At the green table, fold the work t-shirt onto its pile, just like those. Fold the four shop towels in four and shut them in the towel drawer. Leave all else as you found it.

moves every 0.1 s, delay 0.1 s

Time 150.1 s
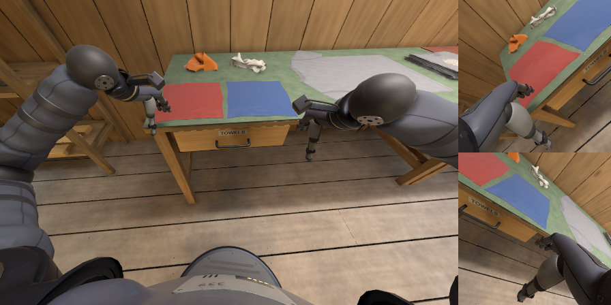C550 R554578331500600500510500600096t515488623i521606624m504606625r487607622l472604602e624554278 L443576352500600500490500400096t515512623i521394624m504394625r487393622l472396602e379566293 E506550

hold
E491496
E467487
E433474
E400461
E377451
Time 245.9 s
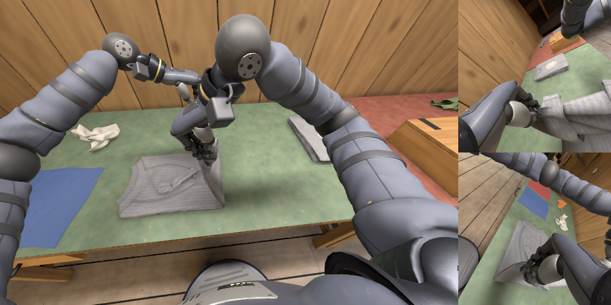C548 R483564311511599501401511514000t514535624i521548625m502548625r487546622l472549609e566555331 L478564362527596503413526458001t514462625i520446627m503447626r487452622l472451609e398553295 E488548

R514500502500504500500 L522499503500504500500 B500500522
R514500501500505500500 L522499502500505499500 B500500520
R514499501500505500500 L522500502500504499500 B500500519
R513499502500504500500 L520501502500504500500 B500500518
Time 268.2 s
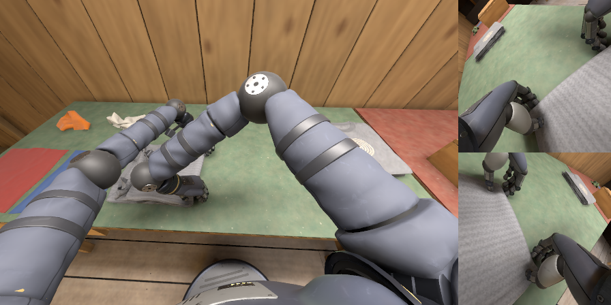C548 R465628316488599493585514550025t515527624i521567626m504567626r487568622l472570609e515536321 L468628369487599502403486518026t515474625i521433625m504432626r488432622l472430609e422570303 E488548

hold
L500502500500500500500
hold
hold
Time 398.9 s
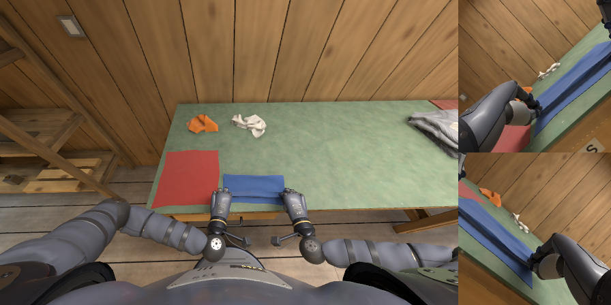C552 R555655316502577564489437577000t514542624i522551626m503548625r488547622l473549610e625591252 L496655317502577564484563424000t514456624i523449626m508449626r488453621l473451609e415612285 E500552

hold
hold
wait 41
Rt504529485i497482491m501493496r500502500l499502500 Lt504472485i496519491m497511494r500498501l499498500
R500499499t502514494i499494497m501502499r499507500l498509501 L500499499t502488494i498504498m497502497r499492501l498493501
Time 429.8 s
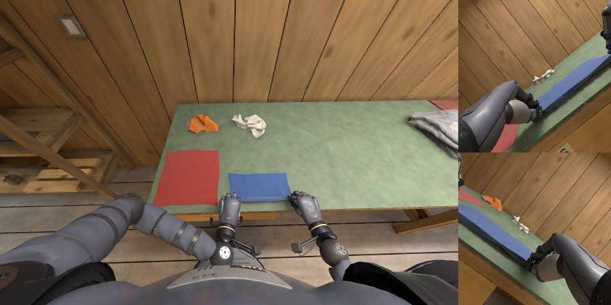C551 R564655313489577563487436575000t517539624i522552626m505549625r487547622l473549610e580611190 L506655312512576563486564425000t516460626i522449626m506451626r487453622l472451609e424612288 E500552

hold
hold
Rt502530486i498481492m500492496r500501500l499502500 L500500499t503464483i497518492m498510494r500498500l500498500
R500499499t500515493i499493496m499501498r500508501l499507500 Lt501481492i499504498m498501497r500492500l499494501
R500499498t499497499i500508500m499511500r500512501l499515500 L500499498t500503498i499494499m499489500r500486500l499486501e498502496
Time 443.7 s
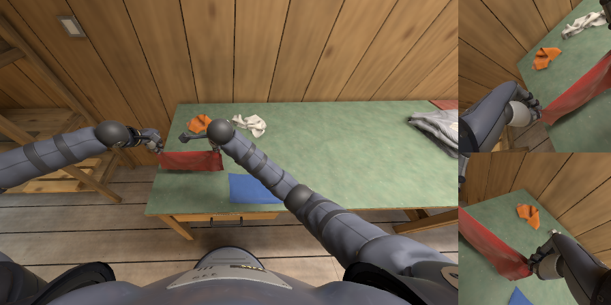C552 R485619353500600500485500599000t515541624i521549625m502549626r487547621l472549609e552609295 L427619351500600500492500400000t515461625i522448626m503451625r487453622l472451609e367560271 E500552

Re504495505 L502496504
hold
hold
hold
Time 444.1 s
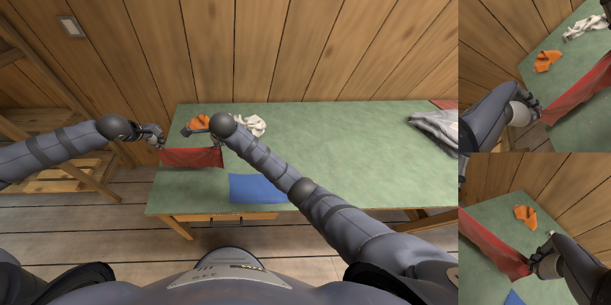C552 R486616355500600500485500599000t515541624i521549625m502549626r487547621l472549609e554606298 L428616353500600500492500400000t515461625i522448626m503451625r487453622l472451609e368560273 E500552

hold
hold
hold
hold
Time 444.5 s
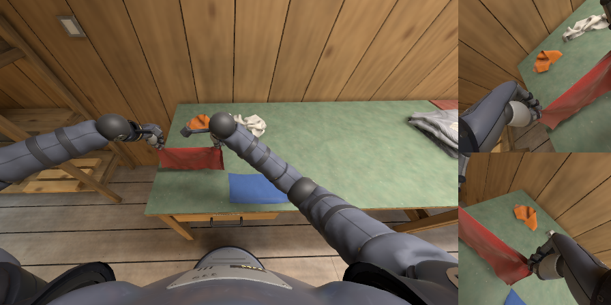C552 R486616355500600500485500599000t515541624i521549625m502549626r487547621l472549609e554606298 L428616353500600500492500400000t515461625i522448626m503451625r487453622l472451609e368560273 E500552

hold
hold
hold
hold
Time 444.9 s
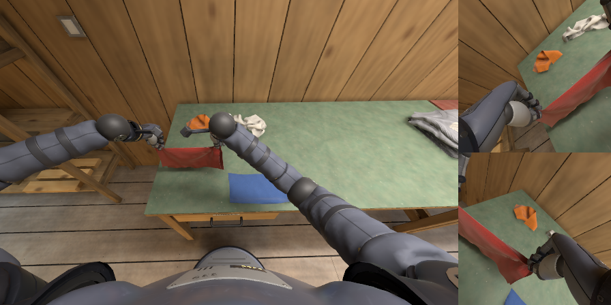C552 R486616355500600500485500599000t515541624i521549625m502549626r487547621l472549609e554606298 L428616353500600500492500400000t515461625i522448626m503451625r487453622l472451609e368560273 E500552

hold
hold
hold
hold
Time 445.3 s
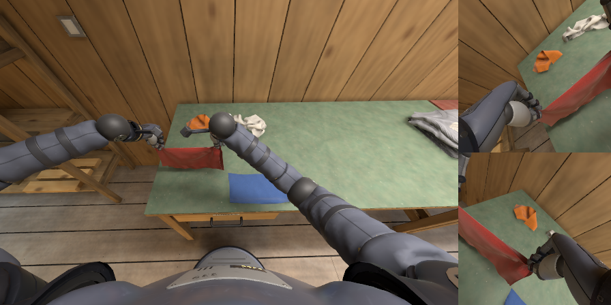C552 R486616355500600500485500599000t515541624i521549625m502549626r487547621l472549609e554606298 L428616353500600500492500400000t515461625i522448626m503451625r487453622l472451609e368560273 E500552

hold
hold
hold
hold
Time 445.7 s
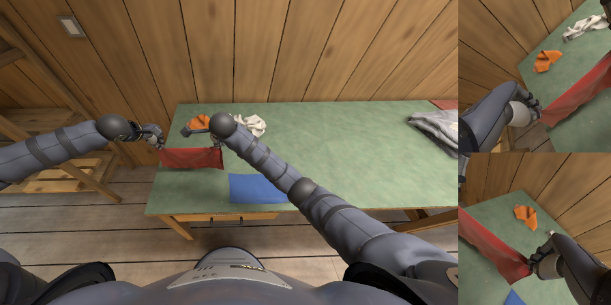C552 R486616355500600500485500599000t515541624i521549625m502549626r487547621l472549609e554606298 L428616353500600500492500400000t515461625i522448626m503451625r487453622l472451609e368560273 E500552

hold
hold
hold
R500505497502500500500 L499505497502500500500
R499512493503500501500 L498512493503500499500
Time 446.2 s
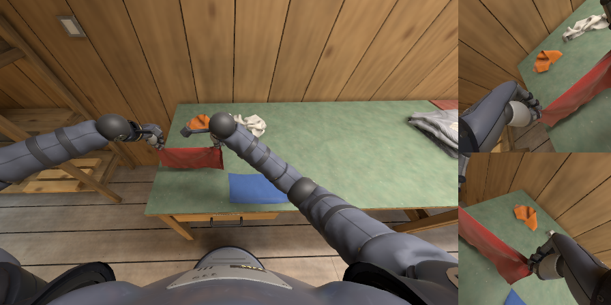C552 R486616355500600500485500599000t515541624i521549625m502549626r487547621l472549609e554606298 L428616353500600500492500400000t515461625i522448626m503451625r487453622l472451609e368560273 E500552

R498518488505499501500 L496518488505500499500
R498522485507499501500 L496521484507500500500
R498523482509498501500 L497523481509499500500
R499523480510498502500 L498523480510500499500
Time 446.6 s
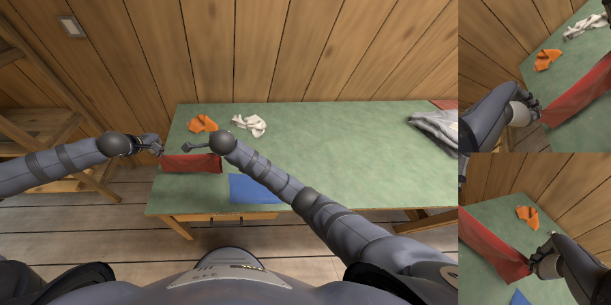C552 R485624350499600509483491598000t515541624i521548625m502549626r487547621l472549609e557611293 L427624348500600509492509401000t515461625i522448626m503451625r487453622l472451609e366562267 E500552

R500522478510498502500 L499522479510500499500
R501521477510498502500t505535482 L499520477510500499500
R501519477511498502500e519512478 L500519477511500499500
R501519477511498503500 L500520477511500500500
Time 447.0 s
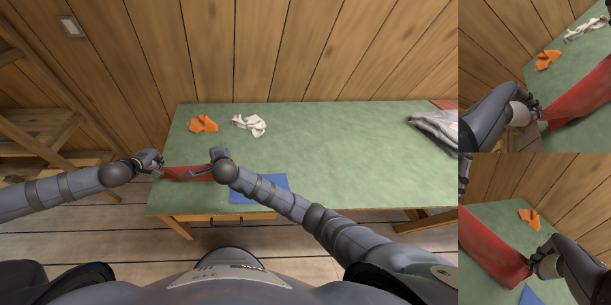C552 R485634340495597526480474595000t514541625i521548625m502549626r487547621l472549609e566619281 L426634338502597525493525404000t515461625i522448626m503451625r487453622l472451609e363564257 E500552

R501520477510498503500 L500520477511500500500
R501521477510498502500 L500520477511500499500
R502520477510498502500 L501519477511500499500
R501519477510498503500 L501519477511500499500
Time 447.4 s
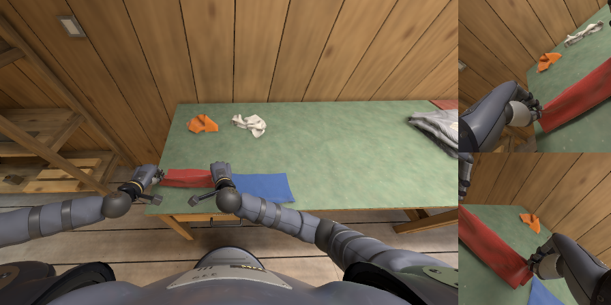C552 R485642332492592538479461590000t514541625i521548625m502549626r487547621l472549609e571623273 L426642330503592538493538408000t515461625i522448626m503451625r487453622l472451609e363566253 E500552

R502519476510498503500e514505477 L501519477511500500500
R502519476511498503500e513504479 L500518477511501500500
R502519476511498503500e511503478 L501518476511501499500e504514498
R501518475510498502500e509503479 L501517475511500499500
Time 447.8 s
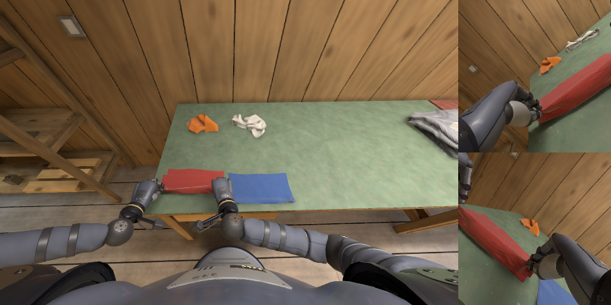C552 R486649322486585551478447582000t514541625i521548625m502549626r487547621l472549609e577625263 L427649321504585552493553415000t515461625i522448626m503451625r487453622l472451609e364572250 E500552

R501514476508498502500 L501513477509500499500
R501510479507498502500 L501510479507500500500
R501506484505499502500 L501506484505500500500
R500504489503499501500 L501504488503500500500
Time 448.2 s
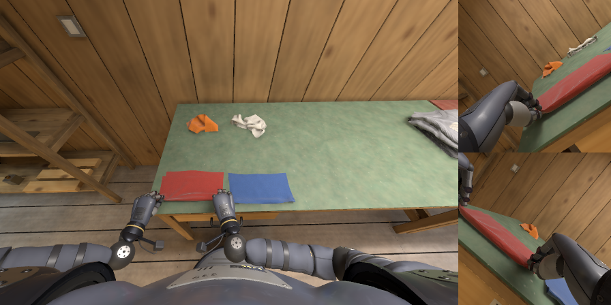C551 R486655313482577561478437574000t514541625i521548625m502549626r487547621l472549609e580626254 L427654311505577563494563423000t515461625i522448626m503451625r487453622l472451609e366579249 E500552

R500502494 L500502494
hold
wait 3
R500499500l501501500 L500499500t504463481i497520491
R500499499t504524489i499492496m502496496r500505501l499505501 L500499499t503473487i498513494m501503497r500496500l499496501
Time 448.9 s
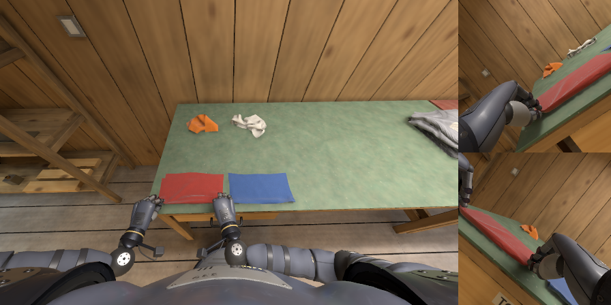C552 R486655311482577561478436573000t514541625i521548625m502549626r487547621l472549609e581626253 L427655309505577564494564424000t515461625i522448626m503451625r487453622l472451609e366579248 E500552

R500499498t502503498i500505500m502508500r499513501l501508501 L500499498t501494496i499498499m501492500r500488500l499490501
R500498498t501489500i500515501m502514500r499516500l499514501 L500499498t500509499i499488500m500484501r500484500l500486500
R500498498t502486500i499516500m501513500r501511500l500515500 L500499498t500512500i499486501m501485501r501489500l500484500
R501499498t502485500i499515499m501511499r501508499l500510499 L500499498t499515500i499488499m501489500r500491500l501491499
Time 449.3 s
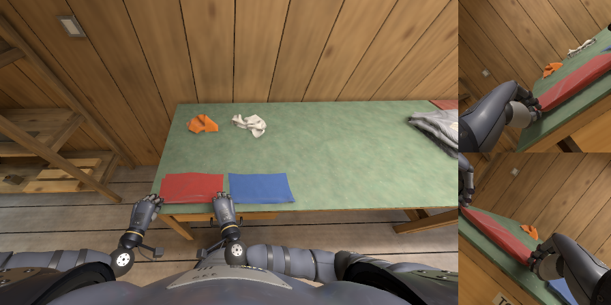C552 R486655310482577562478436573000t513540624i522554625m503556625r487558622l472557610e581626252 L427655309505577564494564424001t516460623i522444626m503444625r487443622l472443610e366579248 E500552

Rt500493500i500506500m501505500l501506499 L500499498t500507500i500496499m501496500l501495500
R500500499t500499500i500501500m501501500r500503500 Lt500502500
Lm500501500l500499500
Lt500499500
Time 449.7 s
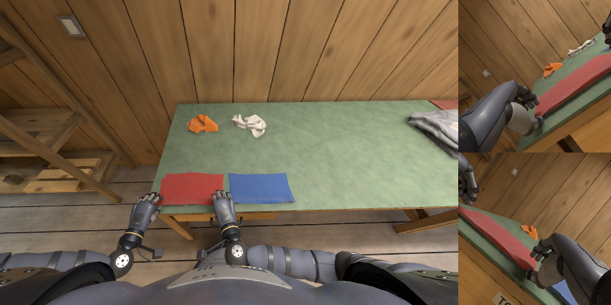C552 R486654310482577562478436573022t515528624i521566625m504565625r487566622l473568609e581626252 L427654308505577564494564423023t515472624i521434625m504434625r487434622l472432609e366579248 E500552

Ri500499500 Lt500499500
R500500499 L500499499
R500499493 L501499493
R501496485499500500500 L501497485499500500500
R503490479497500499500 L501490479497501500500
R506483478496500499500 L500483478495502500500
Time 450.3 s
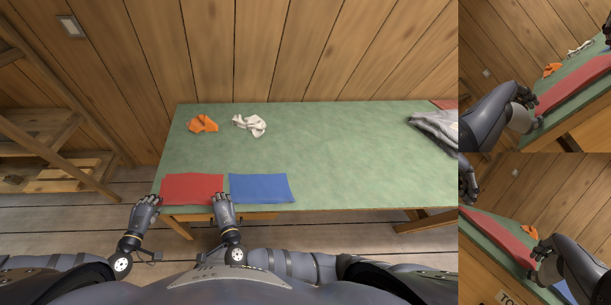C552 R486654307482577561478436574022t515528624i521565625m504565625r487566622l473568609e581627250 L427654305505577564494564423023t515472624i521434625m504434625r487434622l472432609e365578246 E500552

R510477484494499498500e511496497 L500477484493503501500
R515474492492498497500e515493504 L500474492492504501500
R519474499492496497500e520491508 L502474499492505501500
R523477503492496498500e524488509 L504476502492505501500
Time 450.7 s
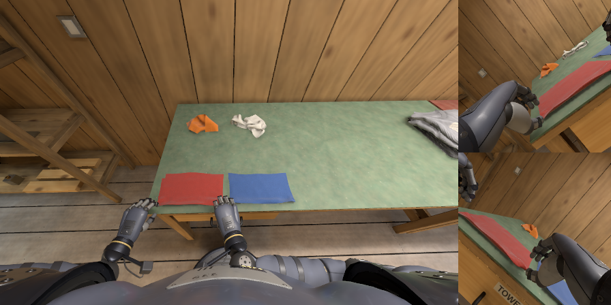C551 R490645300483583554475444579022t515528624i521565625m504565625r487566622l473568609e586625249 L428645298507583556490556418023t515472624i521434625m504434625r487434622l472432609e362567243 E500552

R527479506493496498500 L505479504493505501500
R528482507494496498500 L505483506494505501500
R526487507495496498500 L505487507495504501500
R523491508496497498500 L505490507496504501500
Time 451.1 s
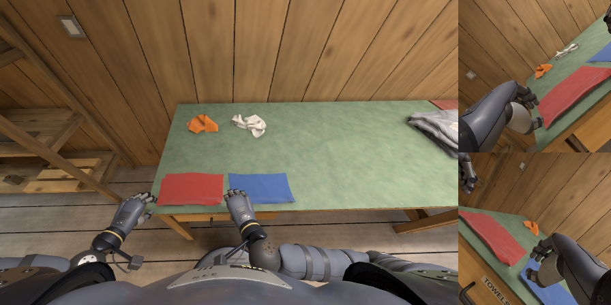C551 R501636301483588544468453582022t515528624i521565625m504565625r487566622l473568609e597619252 L429636299509588546483547413023t515472624i521434625m504434625r487434622l472432609e360555240 E500552

R517494507497498498500 L505493506497503500500
R512495505498498499500 L503496505498502500500
hold
R502499501
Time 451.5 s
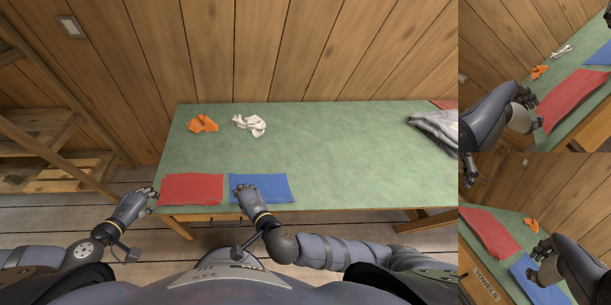C552 R508633304483591539464458583022t515528624i521565625m504565625r487566622l473568609e606612255 L431633301510591541479543412023t515472624i521434625m504434625r487434622l472432609e360552240 E500552

hold
L500500500
B499500500
B492500500
B478500500
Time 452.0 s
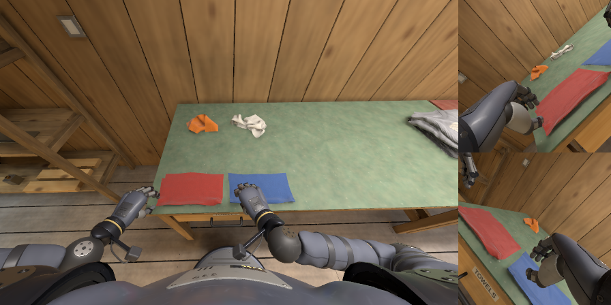C552 R509633304483591538464458583022t515528624i521565625m504565625r487566622l473568609e606612254 L431633302510591541479542412023t515472624i521434625m504434625r487434622l472432609e360552239 E500552

B462500500
B450500501
B444500501
B443500501
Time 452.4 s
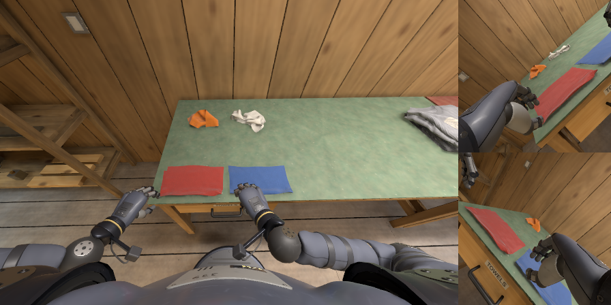C552 R509633304483591538464458583022t515528624i521565625m504565625r487566622l473568609e606612254 L431633301510591541479542412023t515472624i521434625m504434625r487434622l472432609e360552239 E500552

B448500500
B458500500
B471500500
B487500500
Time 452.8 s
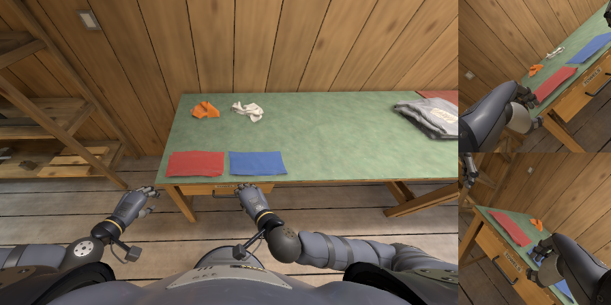C551 R509633304483591539464458583022t515528624i521565625m504565625r487566622l473568609e606612256 L431633302510590542479543412023t515472624i521434625m504434625r487434622l472432609e360552241 E500552

hold
hold
hold
hold
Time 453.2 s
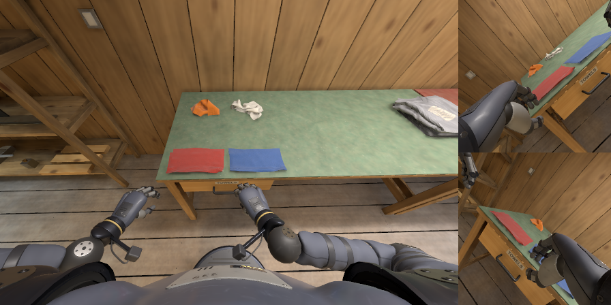C552 R509633304483591538464458583022t515528624i521565625m504565625r487566622l473568609e606612254 L431633301510591541479542412023t515472624i521434625m504434625r487434622l472432609e360552239 E500552

hold
R499509499503501501500t500495500i500505500m500505500r500505500l500505500
R497520502506503502500
R494530502509505504500
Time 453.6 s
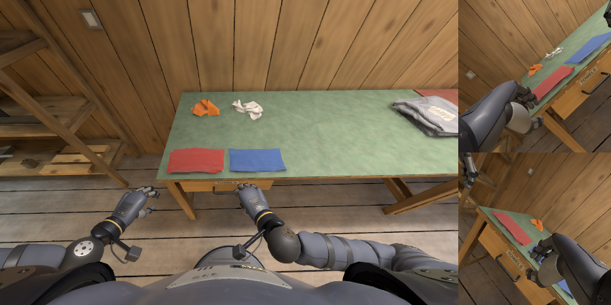C551 R509634304483590540464456583023t515528624i521566625m504566625r487567622l473569609e606612254 L431633302510590541479543412023t515472624i521434625m504434625r487434622l472432609e360552240 E500552

R493535501511506505500e488513480
R492538500512506504500e484514483
R492536502512506504500e480514486
R492534504513507504500e477515489
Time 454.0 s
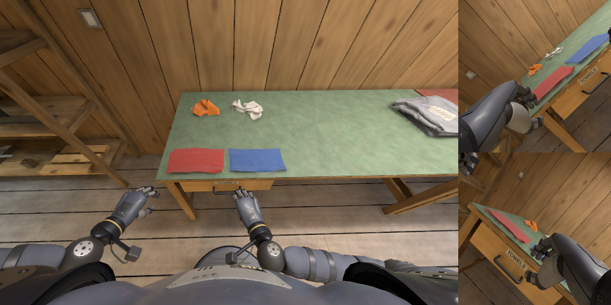C551 R506648305482582554474443578031t515524624i521570625m504570625r487571622l473573609e601617246 L431633302510591541479542412023t515472624i521434625m504434625r487434622l472432609e360552240 E500552

R492532505513507503500
R491528505512507503500
R491524506512508503500
R491522506512508502500
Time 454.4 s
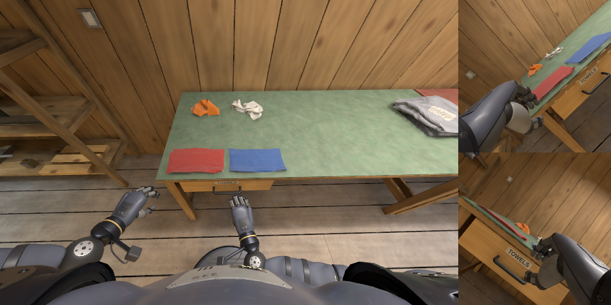C552 R502663308485568572486427566031t515524624i521570625m504570625r487571622l473573609e587625242 L431633302510591541479542412023t515472624i521434625m504434625r487434622l472432609e360552240 E500552

R491520506512508502500
R491519507512508502500
R491519509512508501500
R491521513511508500500
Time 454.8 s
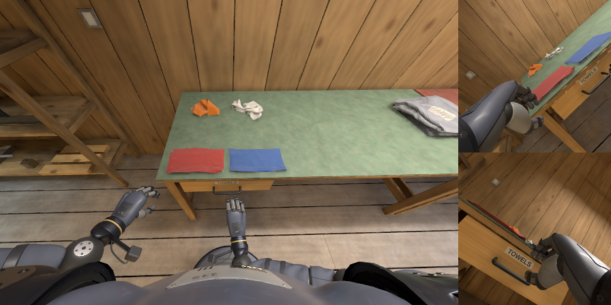C552 R498671311492553584495415553031t515524624i521570625m504570625r487571622l473573609e572630243 L431633302510591541479542412023t515472624i521434625m504434625r487434622l472432609e360552240 E500552

R491523517510507500500
R494522522506505500500
R498518524502502500500
R501512521
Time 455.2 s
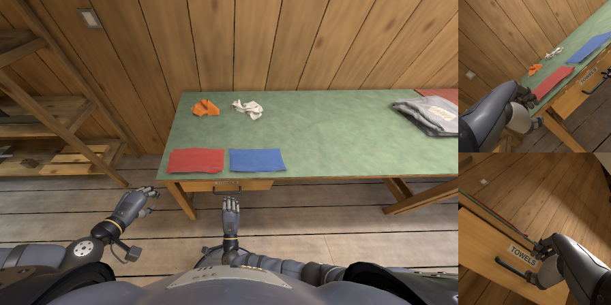C552 R495678318499542591500409542031t515524624i521570625m504570625r487571622l473573609e557631247 L431633302510591541479542412023t515472624i521434625m504434625r487434622l472432609e360552240 E500552

R501508515
R501504508
hold
R500500500
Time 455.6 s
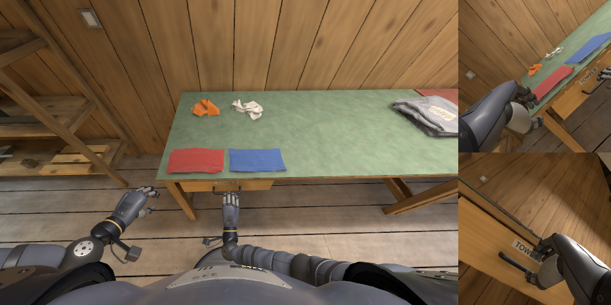C552 R495682325499542591500409542031t515524624i521570625m504570625r487571622l473573609e552631251 L431633302510591541479542412023t515472624i521434625m504434625r487434622l472432609e360552240 E500552

hold
hold
R499502502
R499505505
R499508509500499500500
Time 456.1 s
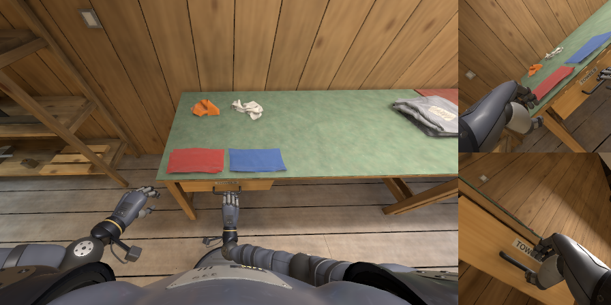C552 R495682326499542591500409542031t515524624i521570625m504570625r487571622l473573609e552631251 L431633302510591541479542412023t515472624i521434625m504434625r487434622l472432609e360552240 E500552

R499510511e487496512
R498510512500499500500e484495515
R499508514e483495513
R500506512e485496508
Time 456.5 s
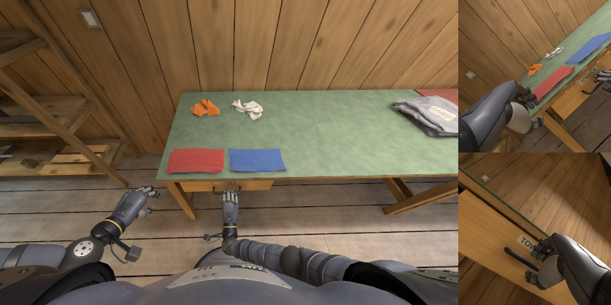C552 R495687331498542591499409542031t515524624i521570625m504570625r487571622l473573609e544629257 L431633302510591541479542412023t515472624i521434625m504434625r487434622l472432609e360552240 E500552

R500504509
R500503505
R500501503
hold
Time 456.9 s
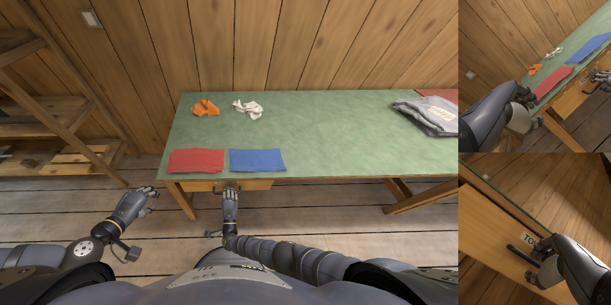C552 R495688334498542591499409542031t515524624i521570625m504570625r487571622l473573609e540628259 L431633302510591541479542412023t515472624i521434625m504434625r487434622l472432609e360552240 E500552

hold
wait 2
Rt500504500i500496500m500496500r500495500l500496500
Ri500495500m500495500r500494500l500495500
Rt500504500l500495500
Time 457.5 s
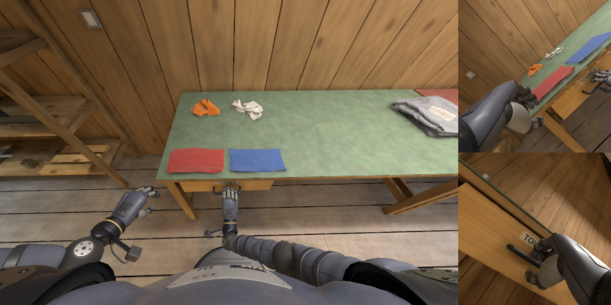C552 R495688334498542591499409542028t515525624i521568625m504568625r487569622l472571609e540628259 L431633302510591541479542412023t515472624i521434625m504434625r487434622l472432609e360552240 E500552

Rt500503500i500495500m500495500r500494500l500495500
Rt500503500i500495500m500495500r500494500l500495500
Rt500503500i500495500m500495500r500494500l500495500
Rt500503500i500495500m500495500r500494500l500495500
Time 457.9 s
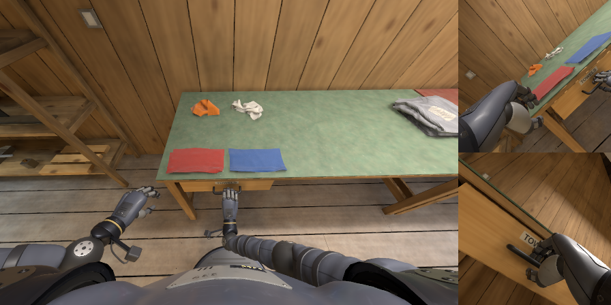C552 R495688334498542591499409542018t515529624i521562625m504562625r487561622l472565609e540628259 L431633302510591541479542412023t515472624i521434625m504434625r487434622l472432609e360552240 E500552

Rt500504500i500495500m500495500r500494500l500495500
Ri500495500m500495500r500494500l500495500
Rt500504500i500495500m500495500r500499499l500495500
Rt500504500i500495500m500495500l500495500
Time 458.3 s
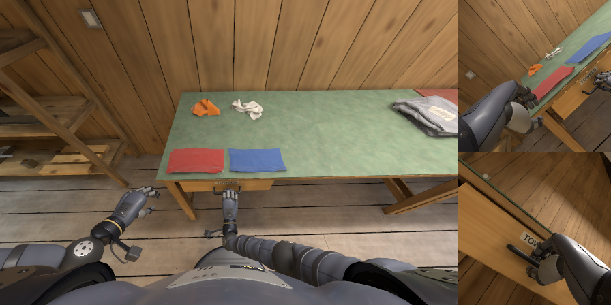C552 R495688334498542591499409542008t515533624i521556626m504556625r487556623l472558609e540628259 L431633302510591541479542412023t515472624i521434625m504434625r487434622l472432609e360552240 E500552

Rt500504500i500495500m500495500l500495500
Rt500504500i500499499l501500500
Rt500504500m500499499l501501500
Rt500506498i500494498m500498499l501499500
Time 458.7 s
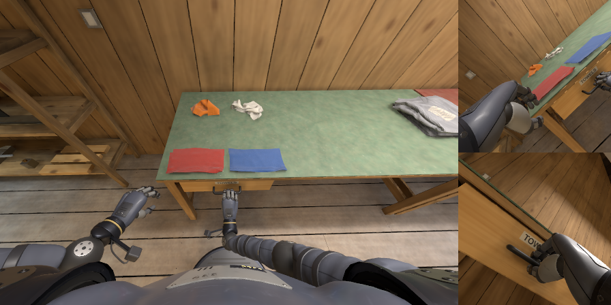C551 R495688334498542591499409542001t515536624i521554626m504552626r487557622l472556609e540628259 L431633302510591541479542412023t515472624i521434625m504434625r487434622l472432609e360552240 E500552

Rt502518493i499487496m500495497r501497499
R500500499500500500500t503528486i498481492m500491495r501496498l500497499
Rt504530485i498480491m500491495r501495498l500496499
Ri497480491m501491496
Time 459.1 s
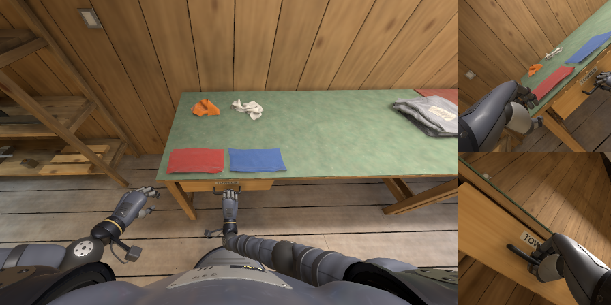C552 R495688334498542591499409542000t516540623i523552626m504550625r488556621l473556609e540628259 L431633302510591541479542412023t515472624i521434625m504434625r487434622l472432609e360552240 E500552

Rm501493496r500497499
Rl500496499
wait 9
Rm500494497l501495499
hold
hold
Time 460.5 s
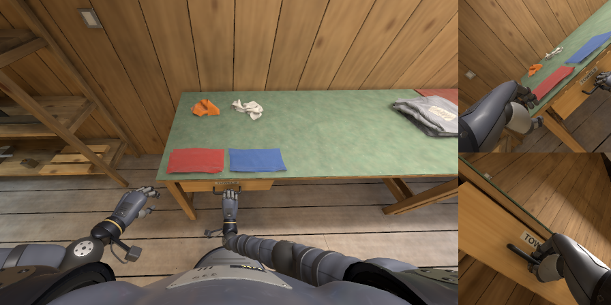C552 R495688334499542591498409542000t516540623i522552626m504549625r488555621l472555610e540628259 L431633302510591541479542412023t515472624i521434625m504434625r487434622l472432609e360552239 E500552

R500500494
R500500491
R500500485499500501500
R500500479
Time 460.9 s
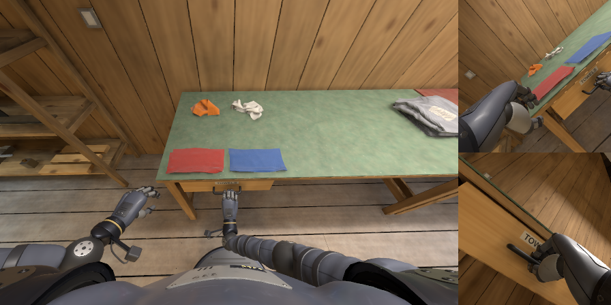C552 R495688333499542591498409542000t516540623i522553626m503550625r488556621l472555610e541628258 L431633301510591541479542412023t515472624i521434625m504434625r487434622l472432609e360552239 E500552

R501500475t504530485m502492495
R501500475499500501500
R500500476498500501500
R500500476
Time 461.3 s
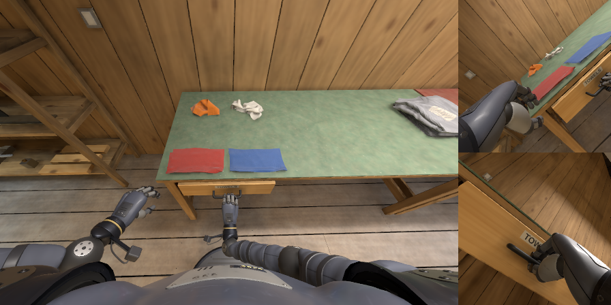C552 R495688327499544590498410544000t516540623i522553626m505550625r488556621l472555610e545629255 L431633301510591541479542412023t515472624i521434625m504434625r487434622l472432609e360552239 E500552

R500500475498499501500
R500500475497499501500
R500500477
R500500479498500502500
